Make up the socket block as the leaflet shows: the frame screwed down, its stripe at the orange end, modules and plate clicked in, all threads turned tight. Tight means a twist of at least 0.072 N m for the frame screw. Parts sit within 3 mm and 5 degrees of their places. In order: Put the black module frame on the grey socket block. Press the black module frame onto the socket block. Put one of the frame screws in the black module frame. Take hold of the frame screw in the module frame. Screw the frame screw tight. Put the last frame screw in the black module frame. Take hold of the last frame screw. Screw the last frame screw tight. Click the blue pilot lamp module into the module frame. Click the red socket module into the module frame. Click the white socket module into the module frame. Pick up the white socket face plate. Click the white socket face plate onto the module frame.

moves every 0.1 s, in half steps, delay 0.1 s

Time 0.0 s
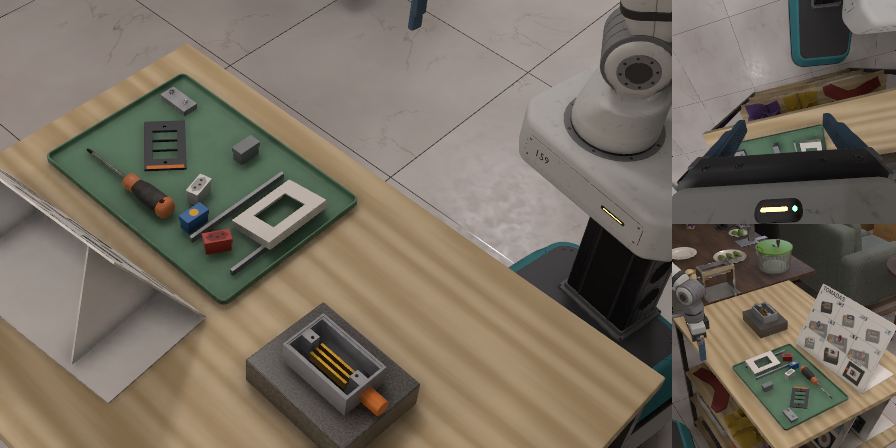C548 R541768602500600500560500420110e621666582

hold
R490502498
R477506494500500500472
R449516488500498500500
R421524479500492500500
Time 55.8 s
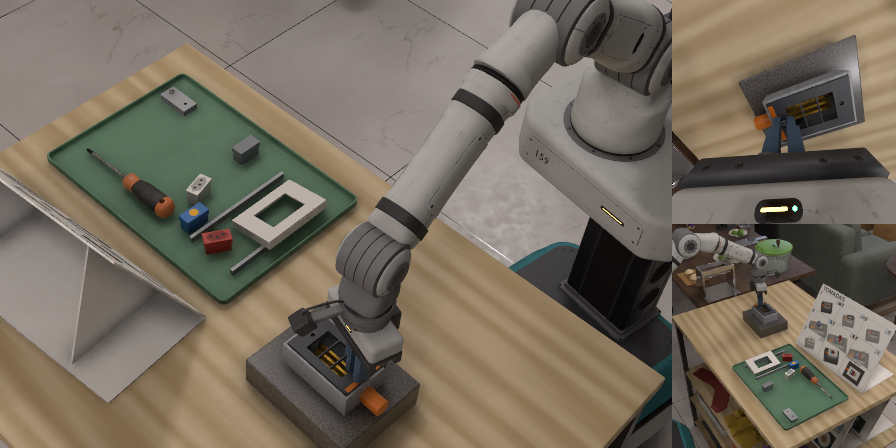C548 R528805455500600500458500591008e583706518

R502498500500610500500
R502498500500612500500
R502498500500612500500
R502498500500612500500
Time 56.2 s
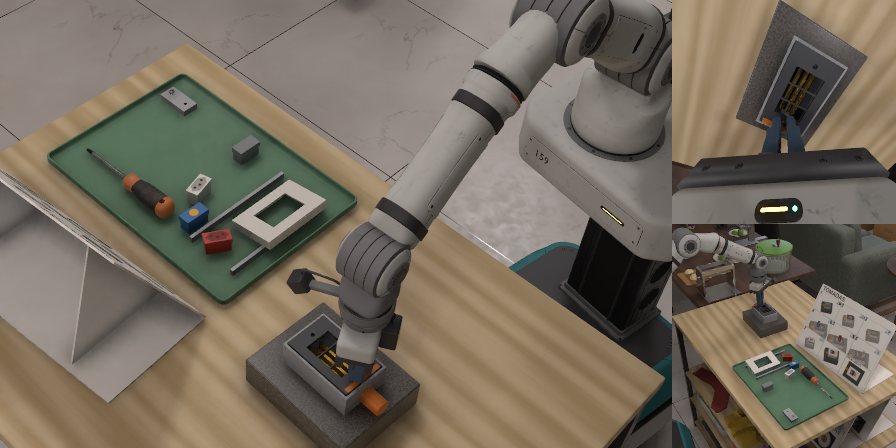C548 R528805455500600500535500594008e583706518

R502498500500612500500
R502498500500612500500
R502498500500612500500
R502498500500612500500
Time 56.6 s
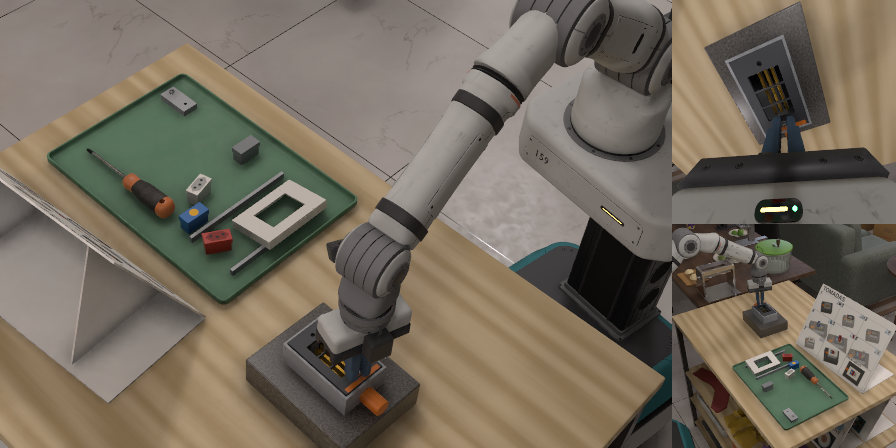C548 R528805455500600500593500538008e583706518

R502498500500612500500
R502498500500612500500
R502498500500612500500
R502498500500612502500
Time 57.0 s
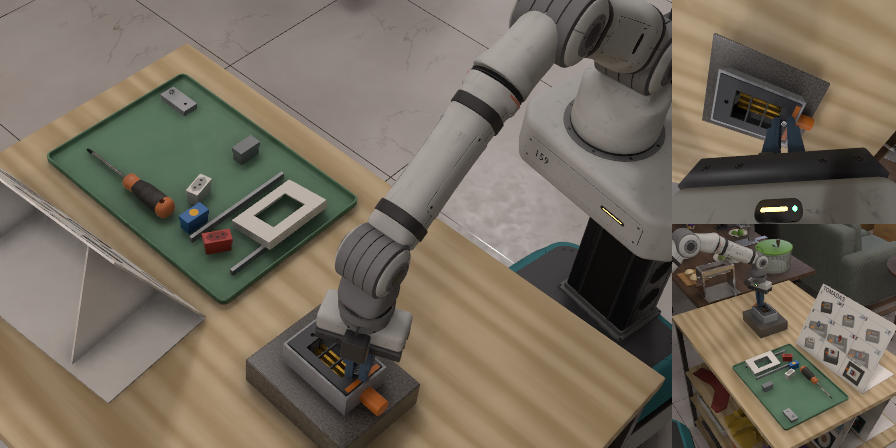C548 R528805455500600500591500458008e583706518

R502498500500612502500
R502498500500612500500
R502498500498612500500
R502498500498612500500
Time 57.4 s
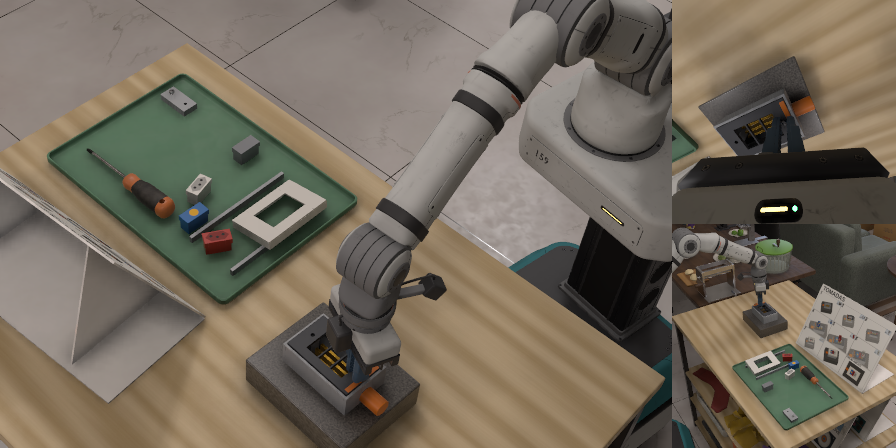C548 R528805455500600500530500405008e583706518

R502498500500612500500
R502498500500612500500
R502498500500612500500
R502498500500612500500
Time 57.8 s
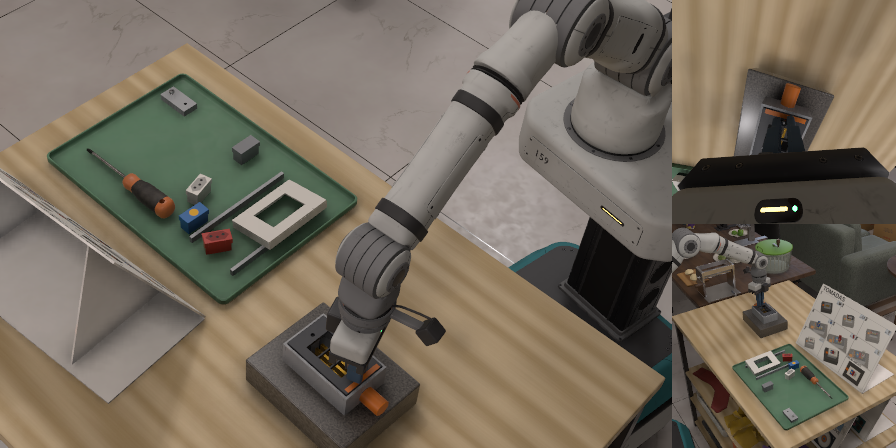C548 R528805455500600500450500413008e583706518

R502498500500612500500
R502498500500612500500
R502498500500612500500
R502498500500610502500
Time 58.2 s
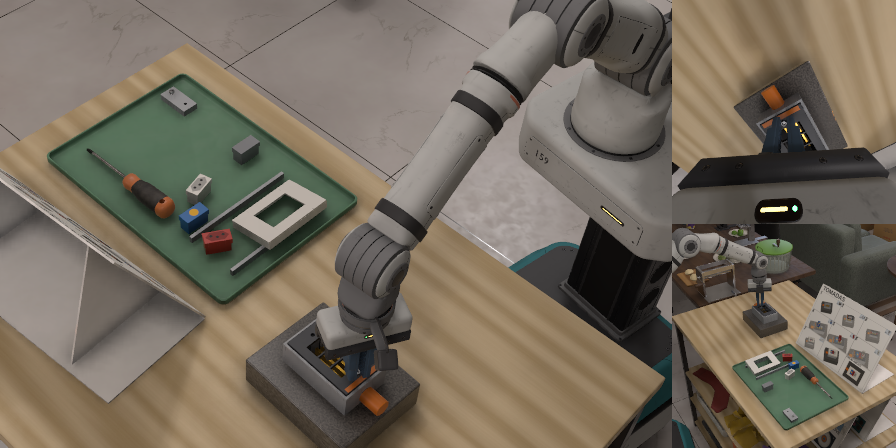C548 R528805455500600500402500478008e583706518

R502498500500592502500
R502498500500568500510
R502498500500538500508
hold
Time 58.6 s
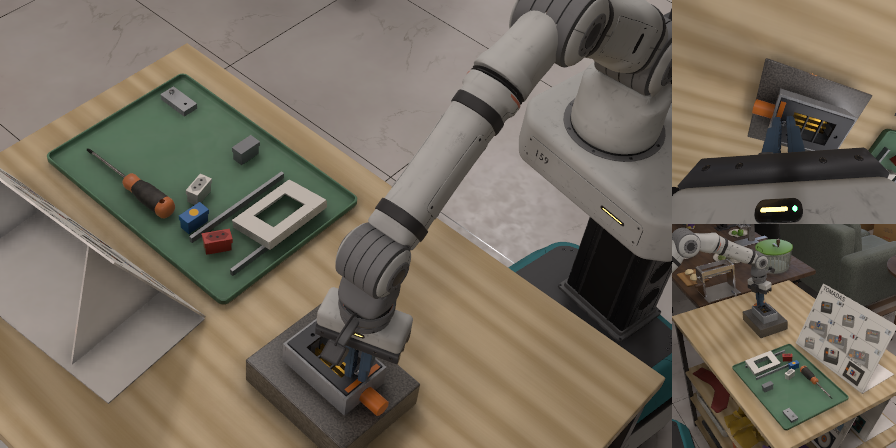C548 R528805455500600500410500544010e583706518

hold
hold
hold
R500500502500474500500
R500500502500444500500
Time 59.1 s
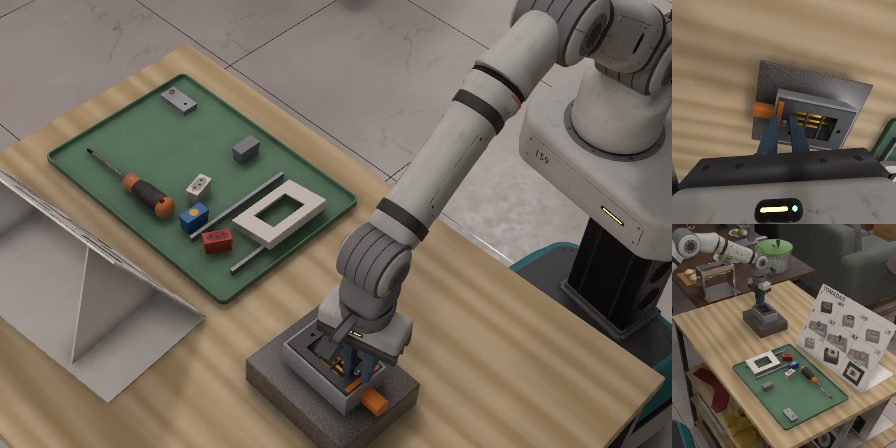C548 R528805455500600500413500549016e583706518

R500498500500416500500
R500498500500398500500
R500500500500392498500
R500500500500390498500
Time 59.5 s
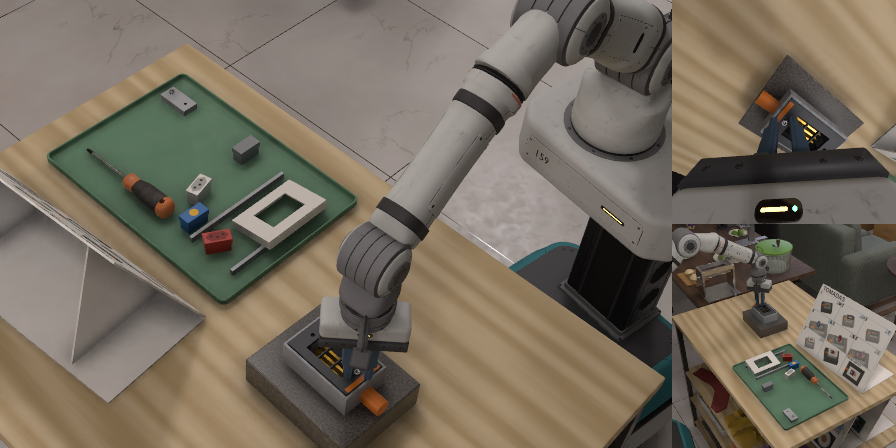C548 R528805455500600500400500494016e584705518

R500500500500390500500
R500498500500390500500
R500498500500390500500
R500500500500390498500
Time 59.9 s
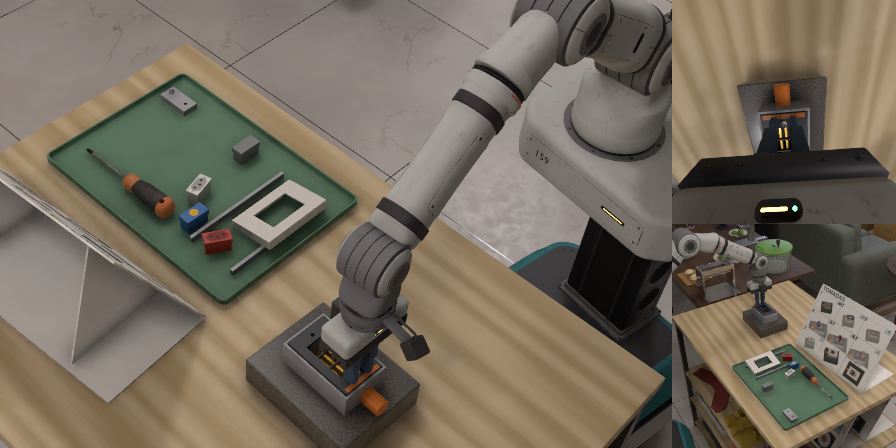C548 R528805455500600500435500424016e583706518

R500500502500390498500
R500500500500390500500
R500500500500390500500
R502500500500388500500
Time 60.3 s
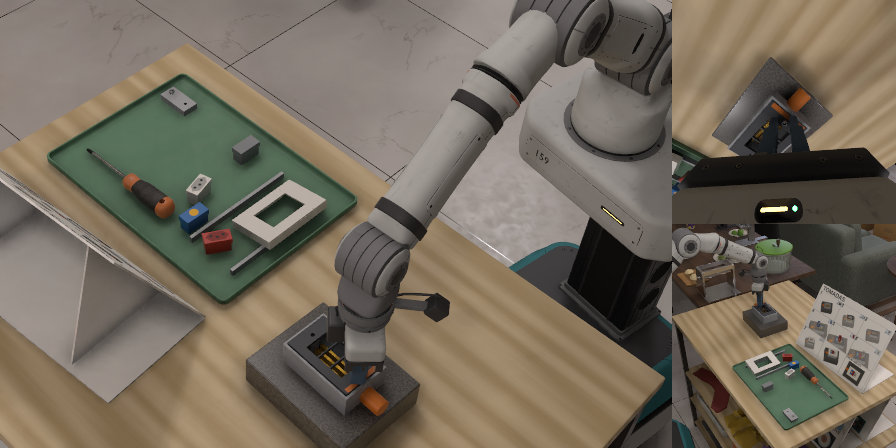C548 R528805455500600500511500401016e583706518

R500500500500388500500
R500498500500390500500
R500498500500390500500
R500500500500394500500
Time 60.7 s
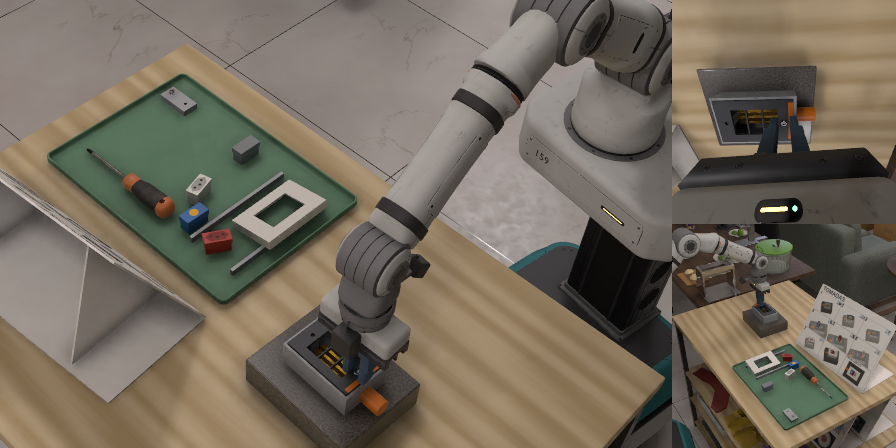C548 R528805455500600500580500440016e583706518

R500500502500410500500
R502500500500432500500
R502498500500462500500
hold
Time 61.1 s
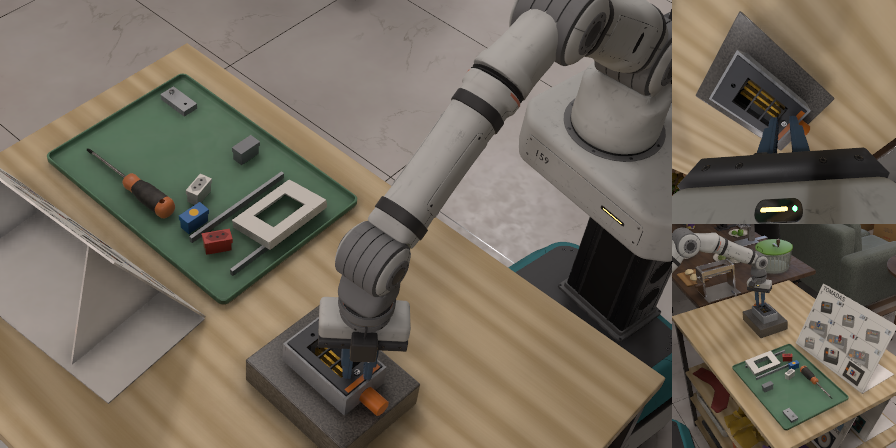C548 R528805455500600499600500502016e583705518

hold
R500500500500502500484
hold
hold
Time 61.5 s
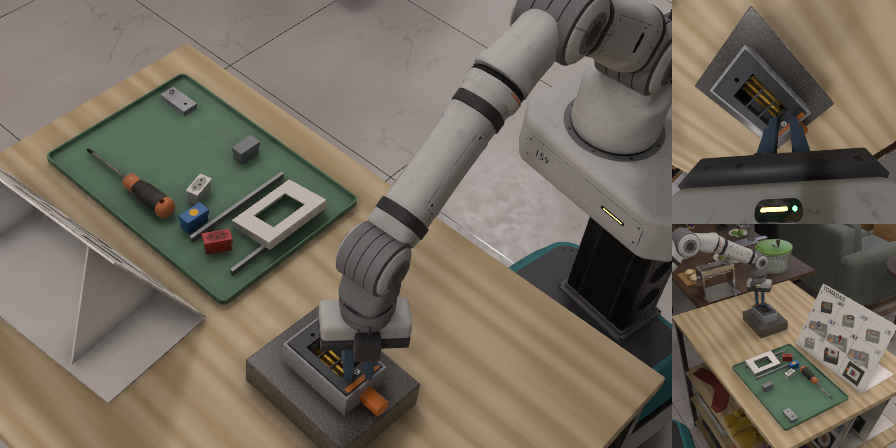C548 R528805455500600499600500508016e583705518

hold
hold
hold
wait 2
R502500500500524500500
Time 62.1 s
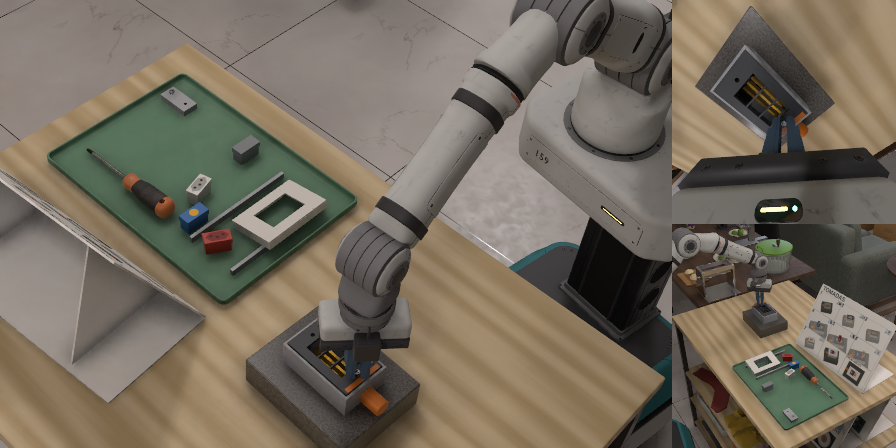C548 R528805455500600499600500507007e583705518

R502500500500554500500
R502500500500580500500
R502500500500596500500
R502500500500602498500
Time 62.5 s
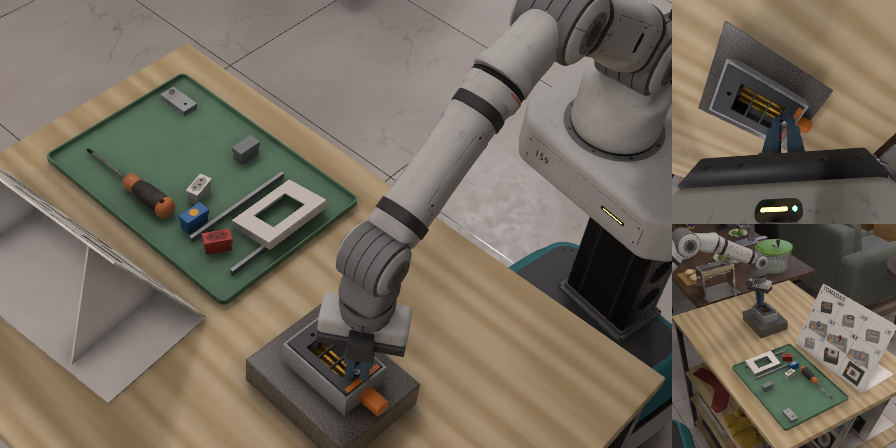C548 R528805455500600499596500473007e584705518

R500500500500604498500
R500500500500606500500
R500500500500606500500
R500500500500604500500
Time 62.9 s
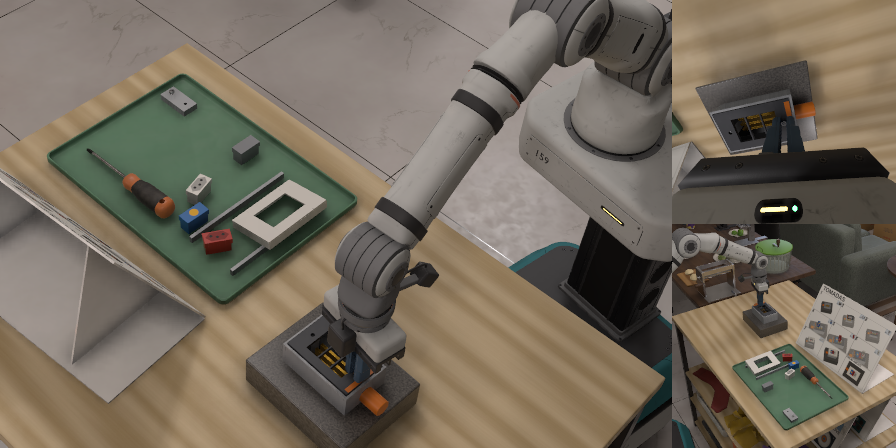C548 R528805455500600500551500414007e583706518

R500500500500604500500
R500500500500604502500
R500500500500604502500
R500500500500604500500
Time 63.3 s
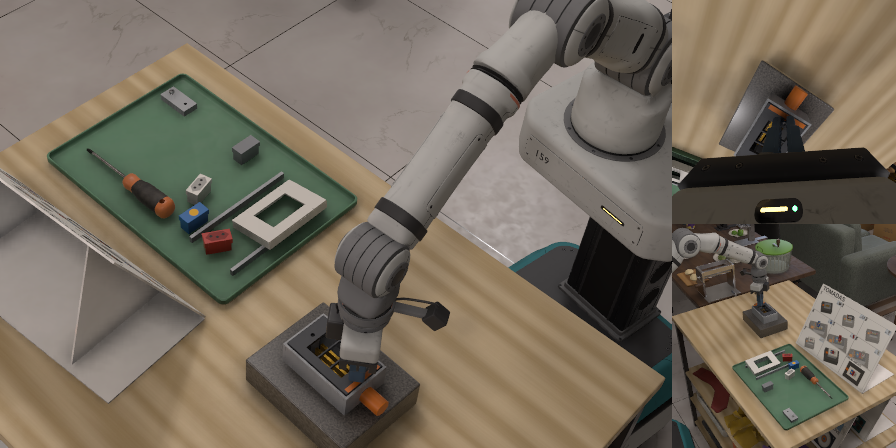C548 R528805455500600500476500403007e583706518

R502500500500606500500
R502500500500606500500
R502500500500604500500
R502500500500604500500
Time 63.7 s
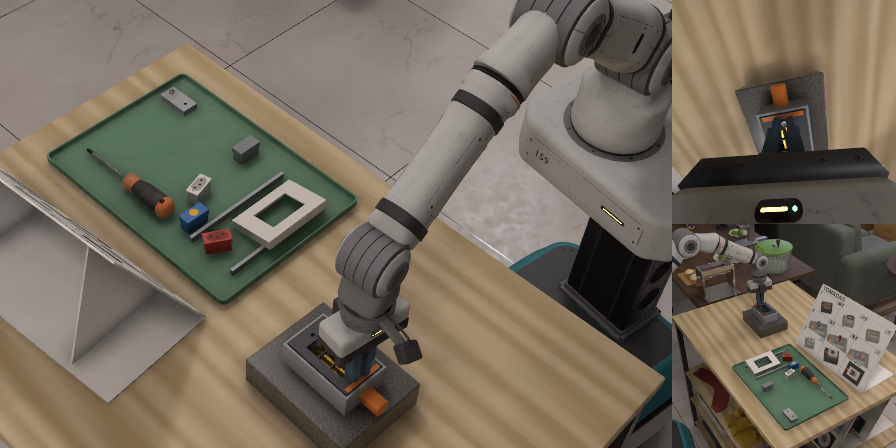C548 R528805455500600500415500447007e583706518

R501500502500602500500
R501500502500586500500
R502500500500564500500
R500500500500536500500
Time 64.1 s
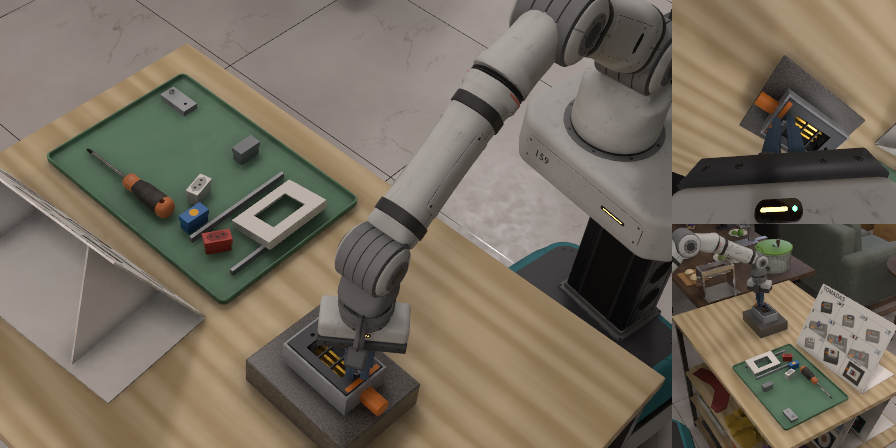C548 R528805455500600500401500515007e583706518

hold
R500500500500502500500
hold
hold
R500500500500504500500
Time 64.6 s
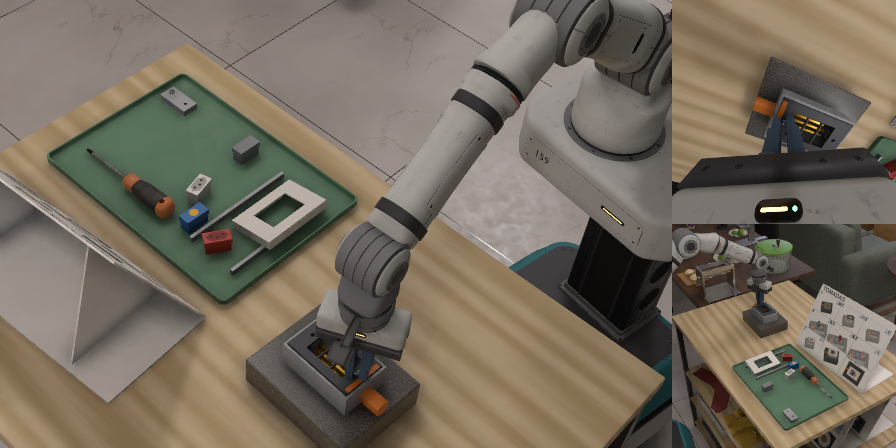C548 R528805455500600500405500531007e583706518

R500500500500508500500
R500500500500510500500
R500500500500510500500
R500500500500510500500
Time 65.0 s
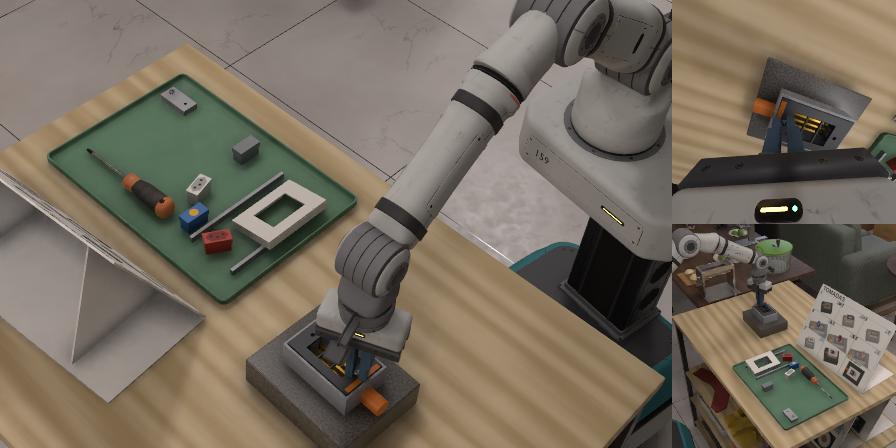C548 R528805455500600500407500536007e583706518

R500500500500508500500
R500500500500510500500
R500500500500510500500
hold
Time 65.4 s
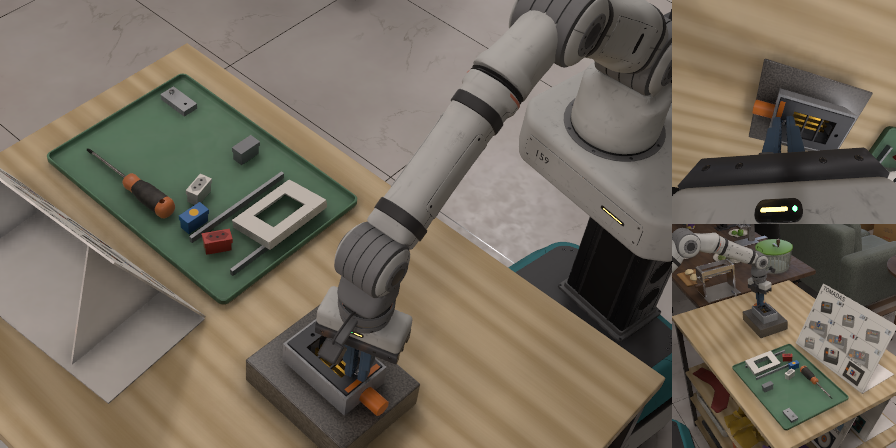C548 R528805455501600500410500543007e583706518

R500500500500504500500
R500500500500500500500
hold
hold
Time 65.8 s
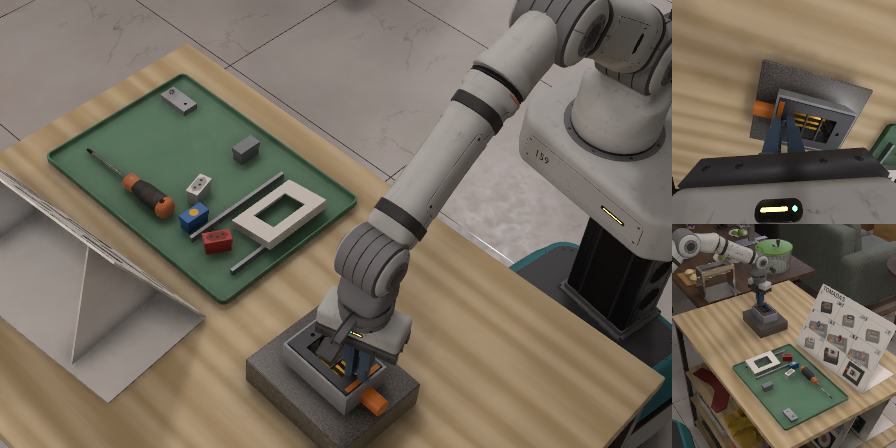C548 R528805455501600500410501544007e583706518

hold
hold
R500500500500500500510
R500500500500500500509
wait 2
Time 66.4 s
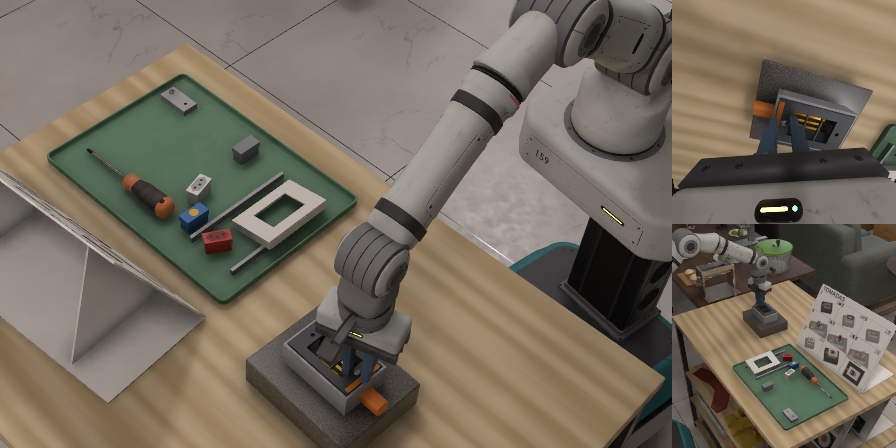C548 R528805455501600500410501544017e583706518

R500494500
R500480500
R496462509500498500503
R483446535500494500500
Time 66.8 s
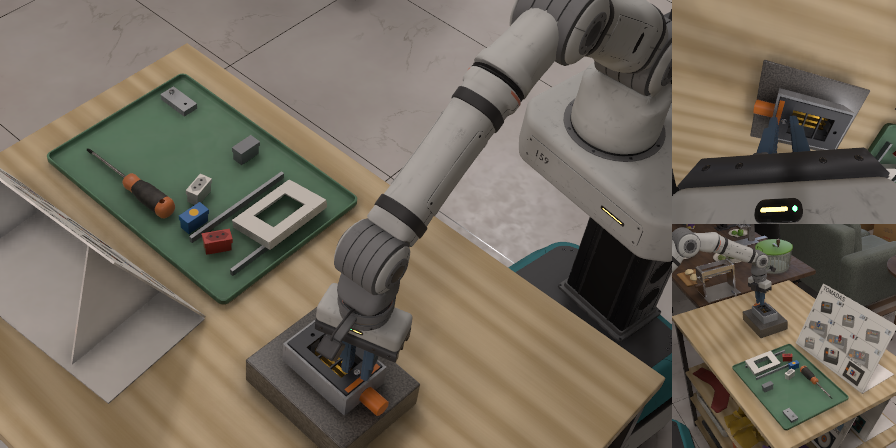C548 R528803455501600500410501544016e583705518

R468442564500488500500
R455458590500474500500
R450480605500460500500
R446496612500446500500
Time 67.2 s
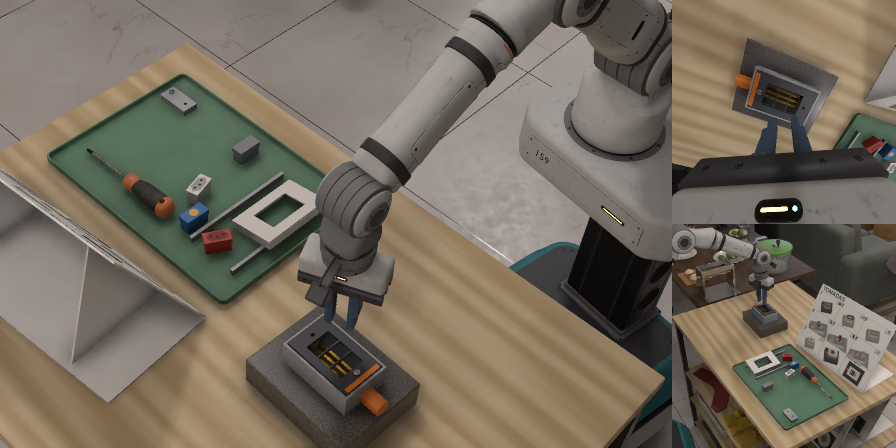C548 R520793470500600500405500530019e583698527

R444500612500438500500
R446504612502434500500
R446504610502434500500
R446504612500434500500
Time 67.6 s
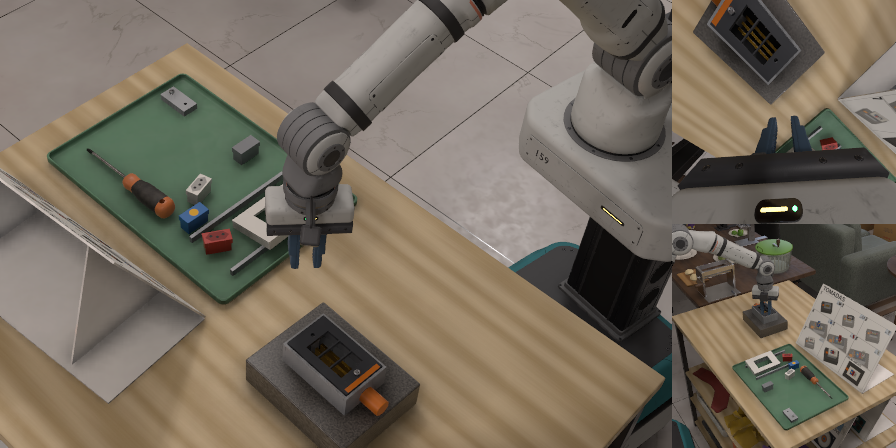C548 R509793495500600500401500485019e579693539

R444504612500432500500
R444504612500432500500
R446506610502432500500
R446504610502434500500
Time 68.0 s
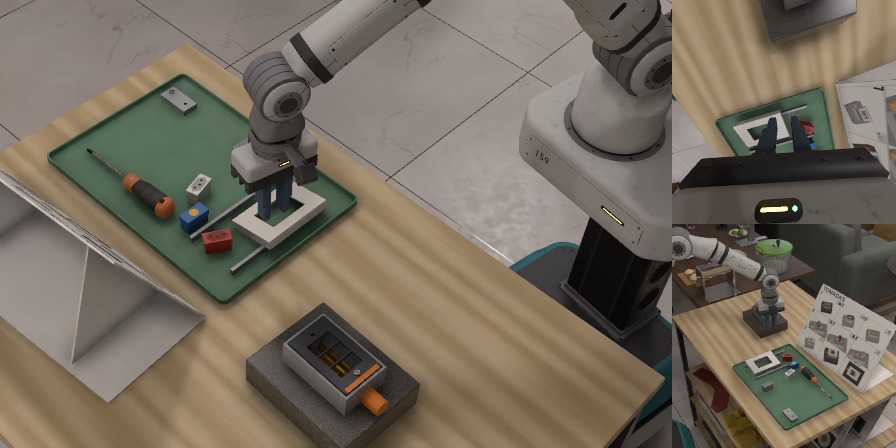C548 R497794519500600499420500440019e574693550

R444504610500434500500
R444504610500432500500
R446506612502432500500
R446504610502434500500
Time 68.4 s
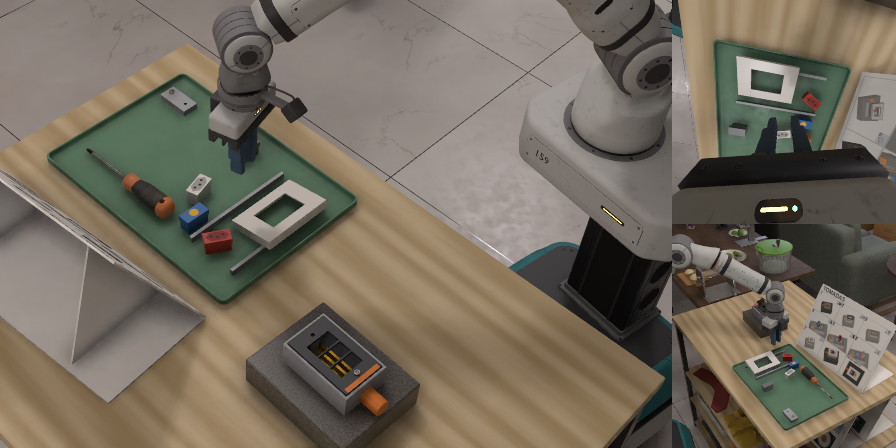C548 R485795543500600499458499409019e567695560

R444506610500434500500
R444506612500432500500
R446506612500432500500
R444504610500434502500
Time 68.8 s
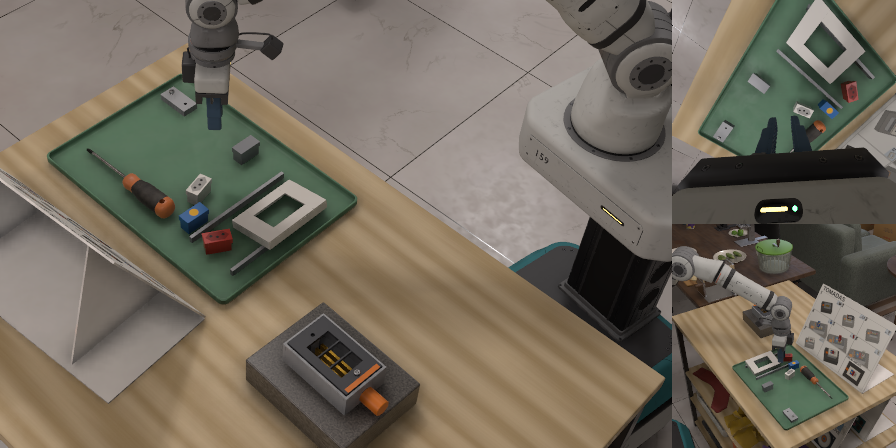C548 R474796567500600499507499400019e560701571

R444506610501434502500
R446508610502434500500
R448510605502438500500
R452520595500450500500
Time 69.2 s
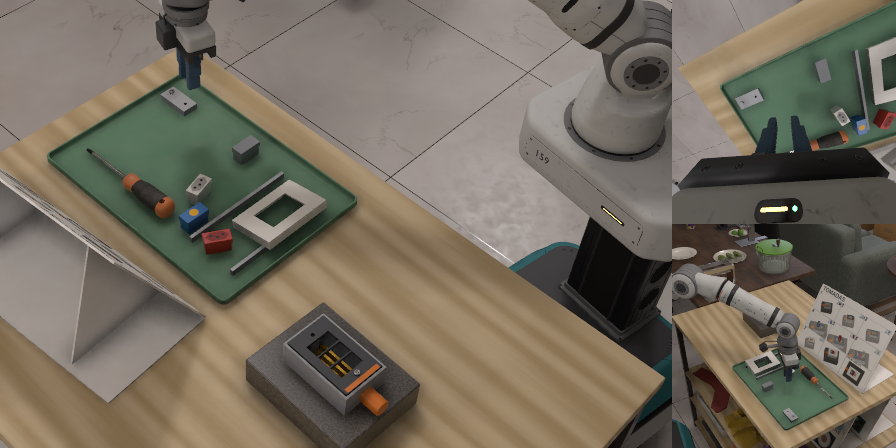C548 R462798590500600499552499415019e552711583

R459532583500462500500
R467544566501474502500
R477550546501484502500
R488550524500492500500
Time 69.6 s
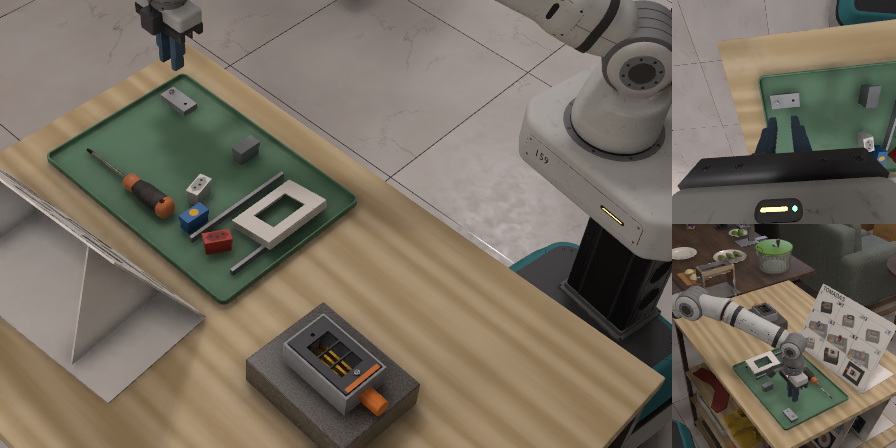C548 R454805607500600499572500431019e545726592

R495546511500496500500
R499536504
R500524500
R500516500
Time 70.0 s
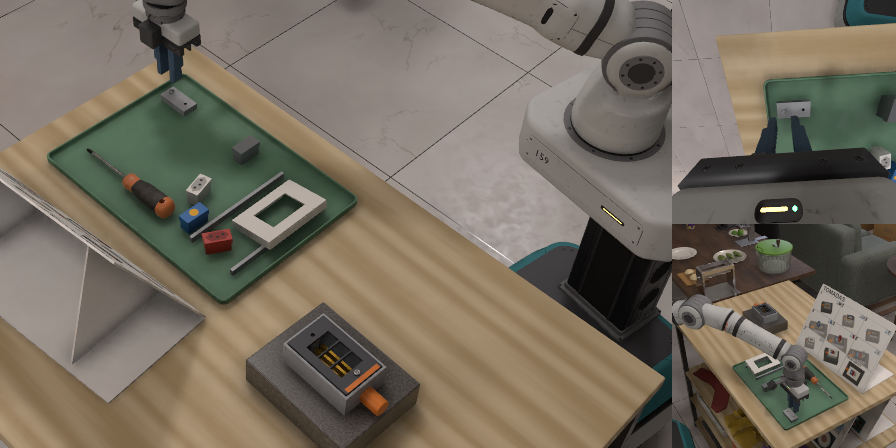C548 R453814609500600499574499433019e542733594

R500510500
R500504500
R500502500
hold
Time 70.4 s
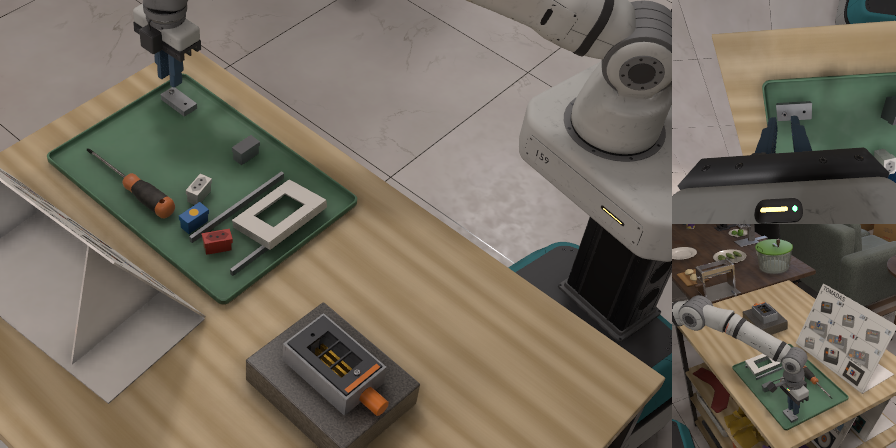C548 R453816609500600499574500433019e542734594

hold
R500512500
R502524500
R502528500
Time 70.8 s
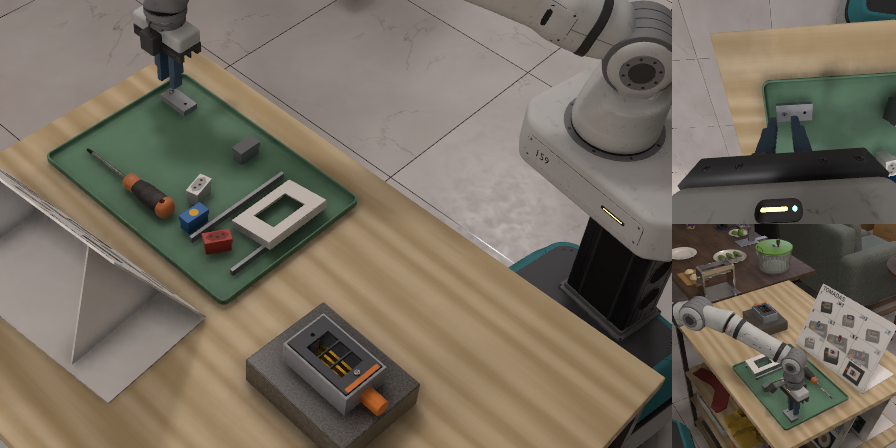C548 R453818609500600499574500433019e542735594

R502522500
R500518500
R500512500
R500506500
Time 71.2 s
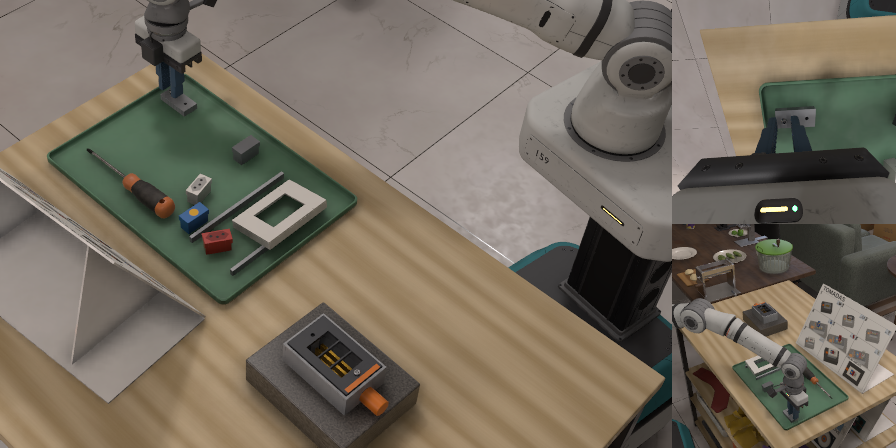C548 R453823609500600499574500433019e541737594

hold
R500500500500500500481
hold
hold
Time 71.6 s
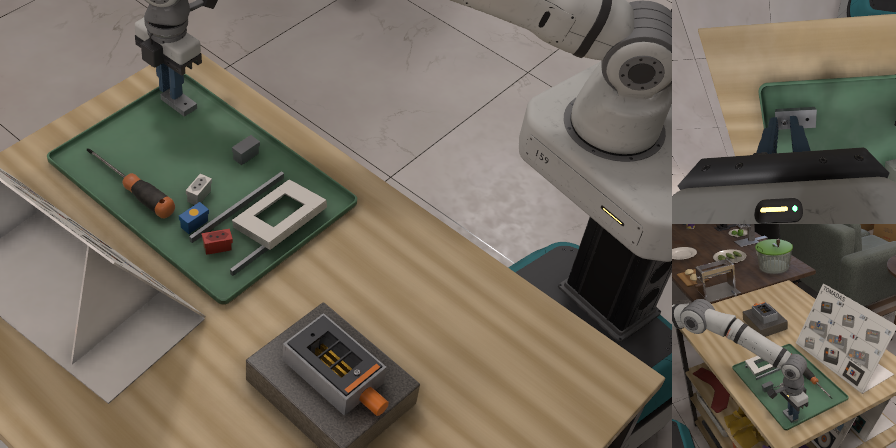C548 R453823609500600499574500433012e541737594

hold
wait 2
R500490500
R500476500
R502460499
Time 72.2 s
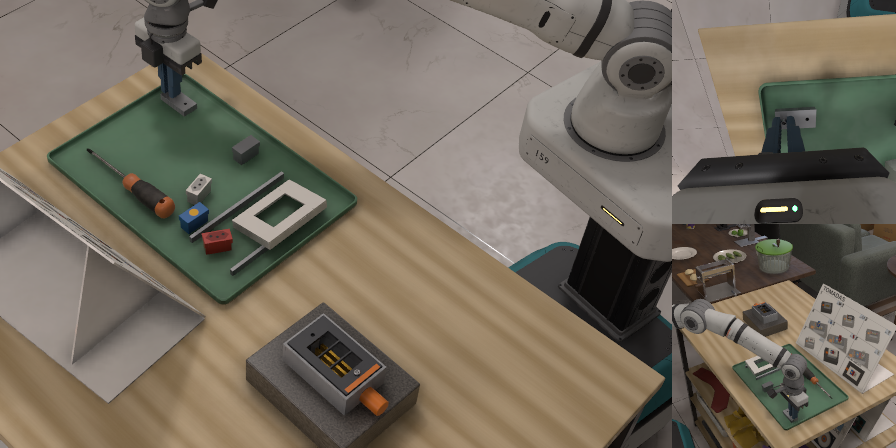C548 R453823609500600499574500433008e541737594

R504446493500496500500
R514430468500486500500
R527422441500474500500
R539434415500458500500
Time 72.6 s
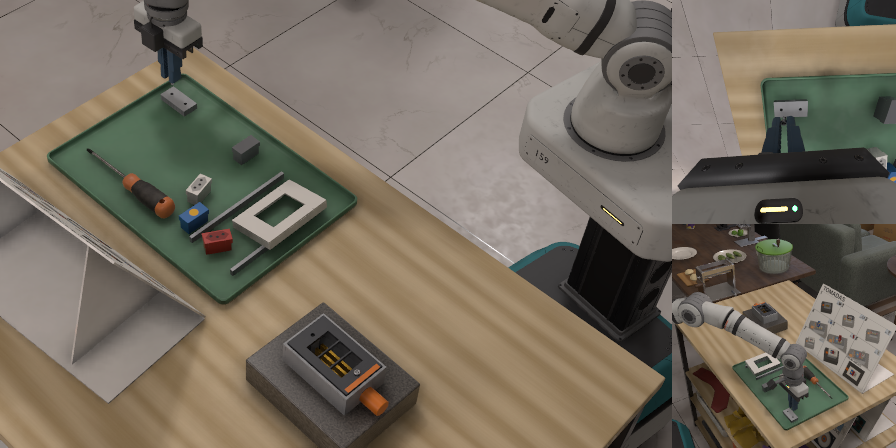C548 R454812606500600499577500436008e543729592

R544458402500444498500
R545476398500436498500
R545484398500434500500
R547488398498434500500
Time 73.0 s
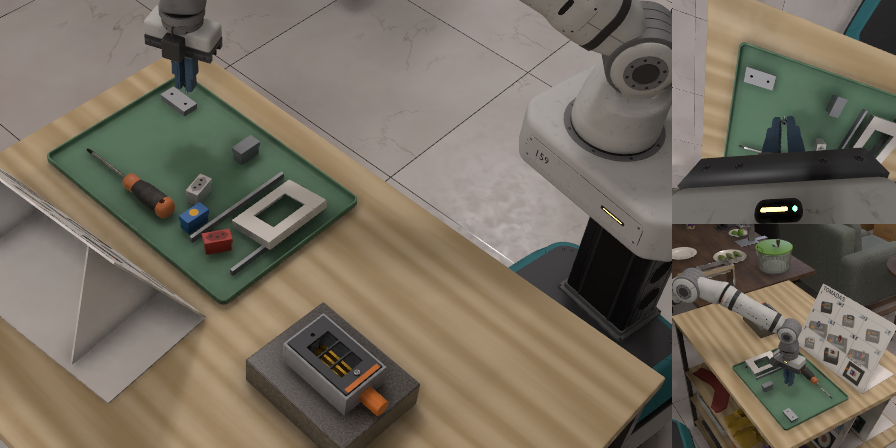C548 R463802586500600500595500470008e551712582

R545490398498434500500
R545490398500434500500
R545488398500434500500
R545488398500434500500
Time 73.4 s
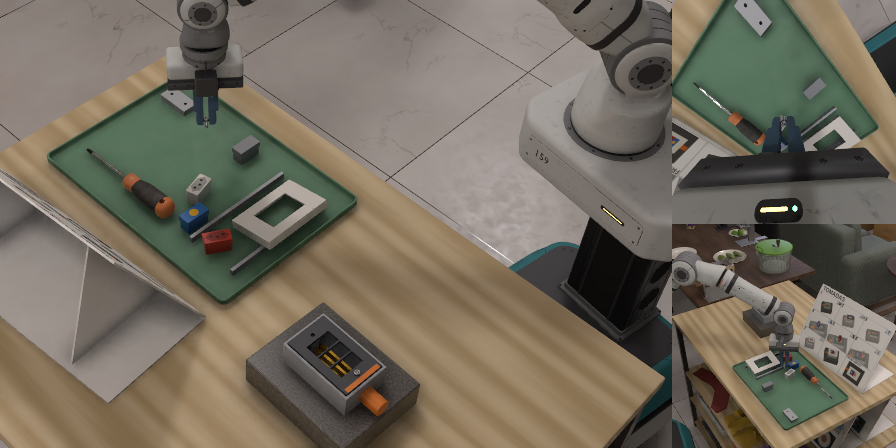C548 R473799564500600500598500519008e558703571

R545490400500434498500
R545490400499434498500
R545490400498434500500
R545490400500434500500
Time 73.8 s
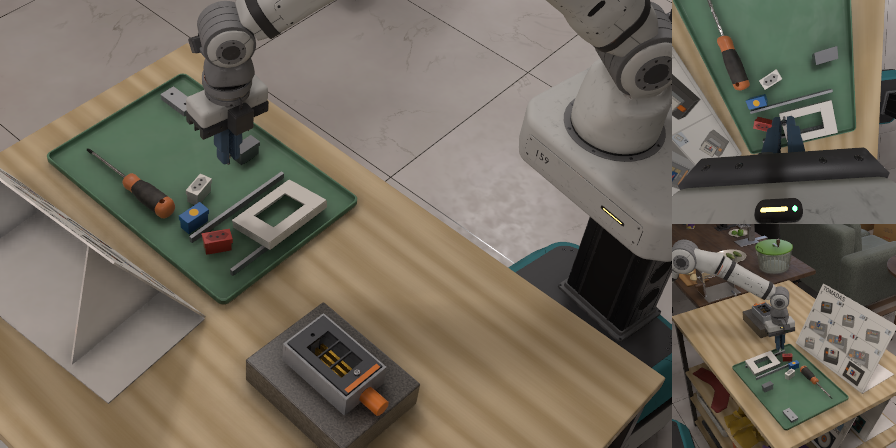C548 R482797542500600500578500563008e564698561

R545488398500434500500
R545488398498434500500
R545490400498434500500
R545490400500434500500
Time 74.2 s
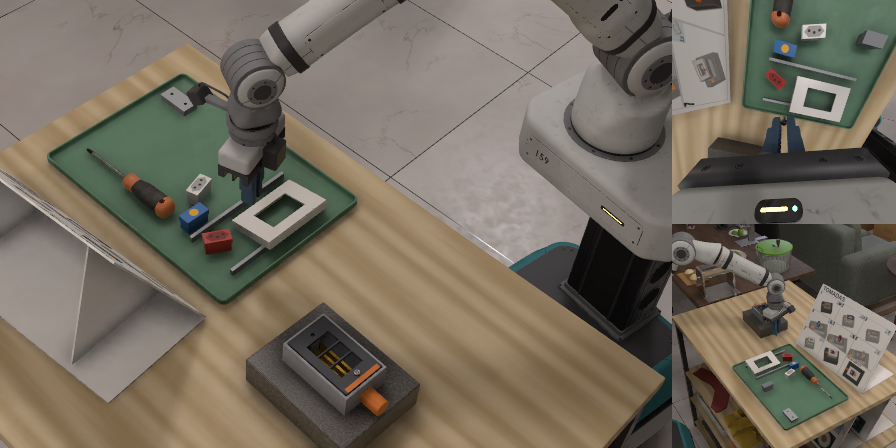C548 R492795521500600500538500592008e570695551

R545490398500434500500
R545490398498434500500
R543492401498436500500
R541494407500446500500
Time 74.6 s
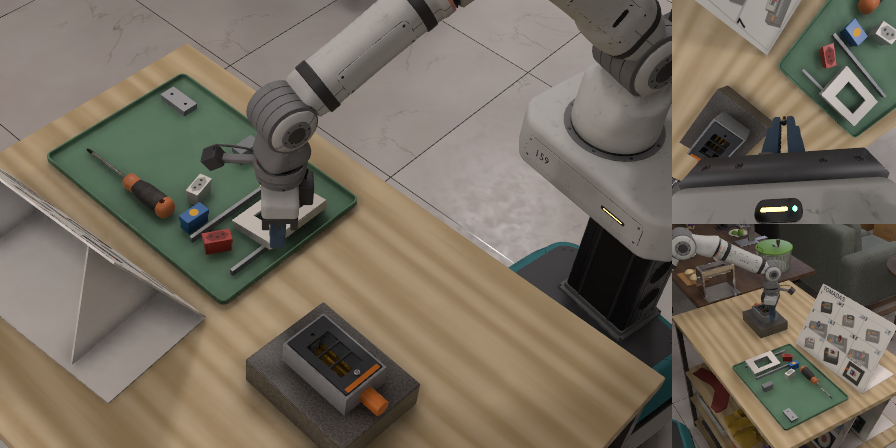C548 R501793499500600500490500599008e574696542

R540496413500456500500
R533500422500468500500
R529506433499480498500
R523514446498488500500
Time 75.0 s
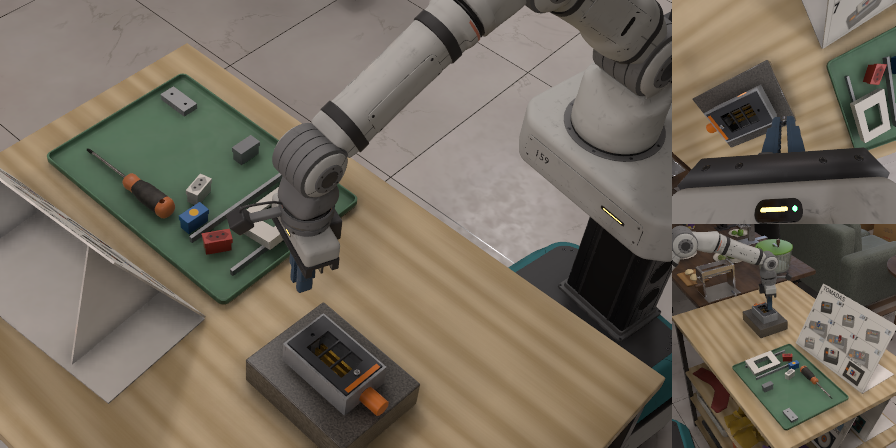C548 R509792480500600500457500590008e578698532

R518518459
R512522476500498500500
R504524491
R500518498
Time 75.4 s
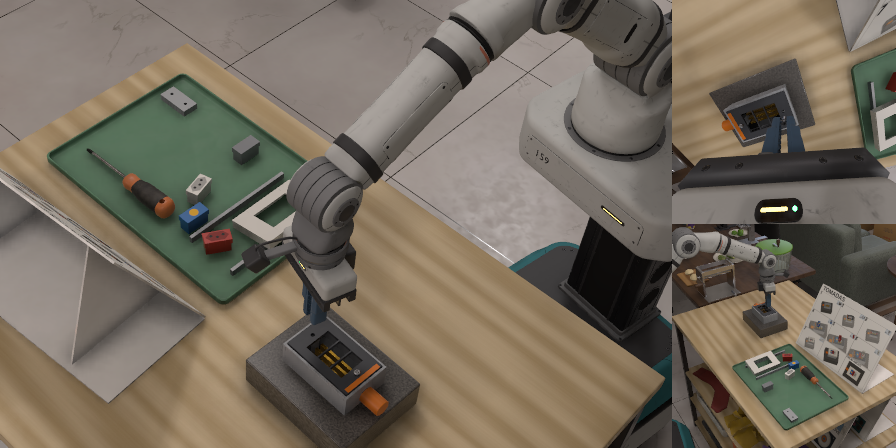C548 R513796471500600500452500588008e578702527

R502510500
R502506500
hold
hold
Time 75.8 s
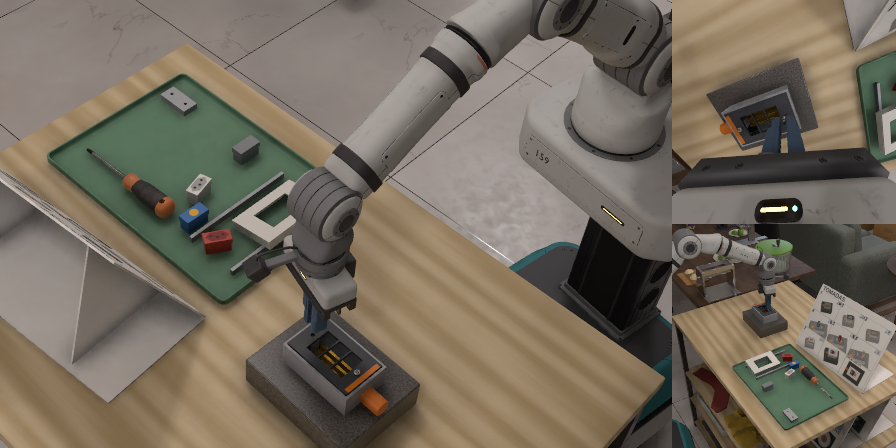C548 R514799470500600500452500587008e578703526

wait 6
R500502502
R500506502
R500510502
R500512500
